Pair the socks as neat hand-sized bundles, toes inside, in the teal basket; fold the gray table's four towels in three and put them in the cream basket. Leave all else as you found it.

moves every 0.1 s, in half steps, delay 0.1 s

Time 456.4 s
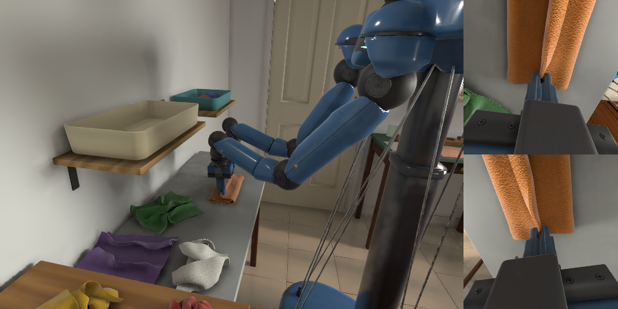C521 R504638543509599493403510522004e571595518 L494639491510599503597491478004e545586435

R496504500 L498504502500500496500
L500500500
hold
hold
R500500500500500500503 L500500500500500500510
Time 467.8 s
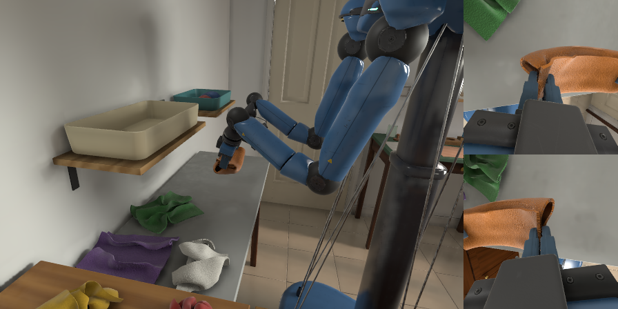C521 R507598530464588470509536593006e593578512 L496599482481588543531465588013e567577412

R500460500e500460500 L500462500e500460500
R500458500e498460500 L500460500e500460500
R500460500e498460500 L500458500e500460500
R500462500e500460500 L500460500e502460500
R500460500e500460500 L500460500e502460500
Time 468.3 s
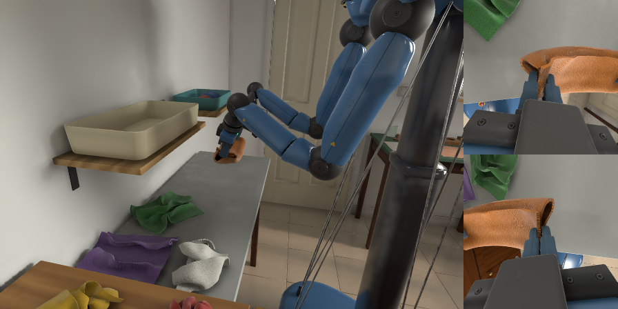C521 R507587530464588470509536593006e593567512 L496587482481588543531464588013e567566412

R502462500e500460500 L502464500e502460498
R502470500e504460498 L500470500e504462498
R500482500e504472498 L500482500e504472498
hold
hold
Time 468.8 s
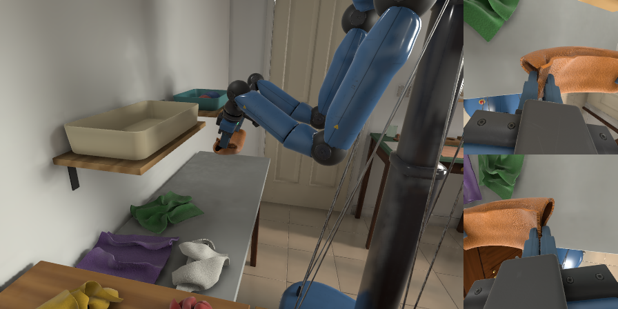C521 R507581530464588470509536593006e593559512 L496581482481588543531465588013e567558412

hold
R500498500
hold
R502496498 L502496498500500502500
R501490492500500504500 L501490492500500504500
